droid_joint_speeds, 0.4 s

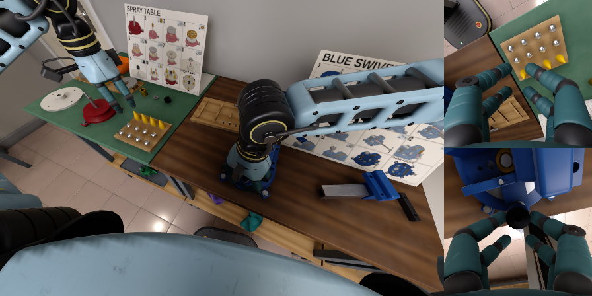R joints 112 22 -95 127 -71 81 38, 279 -12 94, 0 0 -100, -44 -90 0, 26, tips 18 -21 131, 19 21 131, -19 18 130, -19 -18 130. L joints 106 77 -81 111 -77 112 89, 400 350 181, 0 0 -100, 62 79 0, 16, tips 19 17 131, 19 -16 131, -19 -16 131, -19 16 131. Torso joints 617. Base. Camera 123 15 455, 55 11 -83, 19 -98 0

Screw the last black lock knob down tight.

[0.21, -0.10, -0.20, -0.16, 0.13, -0.17, 2.06, 0.92, 0.000, 0.002, 0.000, 0.000, -0.002, 0.000, 0.000, -0.015, -0.005, 0.000, 0.015, -0.005, 0.00, 0.00, 0.00, 0.00, 0.00, 0.00, 0.00, 0.86, 0.000, 0.000, 0.000, 0.000, 0.000, 0.000, 0.000, 0.000, 0.000, 0.000, 0.000, 0.000, 0.000, 0.000, 0.000, 0.000]
